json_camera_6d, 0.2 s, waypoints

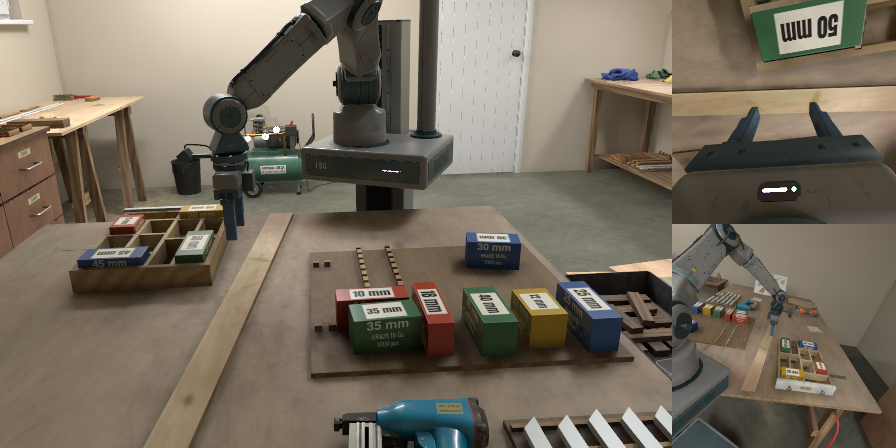R -201 6 1115, 3 94 34, 1 -34 94, 72. Base. Camera 485, -3 -94 -34
{"arm": {"position": [-0.201, 0.006, 1.115], "rotation": [-1.000, 0.021, 0.020, 0.012, -0.337, 0.941], "gripper": 0.072}, "base": [0.000, 0.000, 0.000]}

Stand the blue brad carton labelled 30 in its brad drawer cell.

{"arm": {"position": [-0.144, 0.004, 1.116], "rotation": [-0.999, 0.023, 0.039, 0.029, -0.341, 0.940], "gripper": 0.072}, "base": [0.000, 0.000, 0.000]}
